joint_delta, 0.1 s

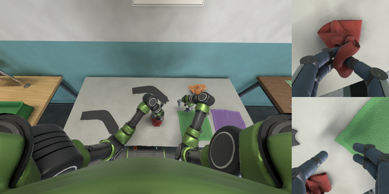R joints 25 -5 120 39 -100 117, 426 -308 911, 0 0 -100, -64 -77 0, 45, tips 0 -32 146, 12 31 146, -12 31 147. L joints -40 3 110 41 -104 108, 338 -82 903, 0 0 -100, -57 -82 0, 0, tips 0 10 143, 12 -4 146, -12 -5 146. Torso joints 662. Base. Head 0 60. Camera 99 -1 1651, 50 0 -87, 0 -100 0

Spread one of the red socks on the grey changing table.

R500500500500500500501t500500500i500500500m500500500 L472515464494524496500t500471482i500525485m500526485 B500500500
